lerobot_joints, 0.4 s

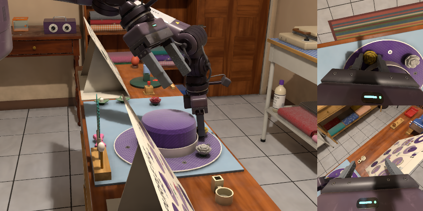R joints 130 20 -124 111 -73 -8 19, 543 -148 314, 58 -27 -77, -42 -91 0, 89. L joints 80 16 -110 43 -61 6 -60, 642 197 39, 14 0 -99, -3 -100 0, 41. Torso joints 773. Base. Camera 517 -929 546, -1 93 -36, 100 2 2
{"right_j1.pos": 130.4, "right_j2.pos": 20.1, "right_j3.pos": -124.2, "right_j4.pos": 110.9, "right_j5.pos": -73.4, "right_j6.pos": -8.5, "right_j7.pos": 19.0, "right_grip.pos": 81, "left_j1.pos": 80.5, "left_j2.pos": 16.1, "left_j3.pos": -110.4, "left_j4.pos": 42.7, "left_j5.pos": -60.6, "left_j6.pos": 6.4, "left_j7.pos": -60.2, "left_grip.pos": 37, "t1.pos": 773.2, "forward.pos": 0.0, "left.pos": 0.0, "turn_left.pos": 0.0}

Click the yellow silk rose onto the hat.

{"right_j1.pos": 130.4, "right_j2.pos": 20.1, "right_j3.pos": -124.2, "right_j4.pos": 110.9, "right_j5.pos": -73.4, "right_j6.pos": -8.5, "right_j7.pos": 19.0, "right_grip.pos": 81, "left_j1.pos": 80.2, "left_j2.pos": 15.9, "left_j3.pos": -110.5, "left_j4.pos": 42.3, "left_j5.pos": -60.3, "left_j6.pos": 6.3, "left_j7.pos": -60.2, "left_grip.pos": 51, "t1.pos": 773.4, "forward.pos": 0.0, "left.pos": 0.2, "turn_left.pos": 0.0}
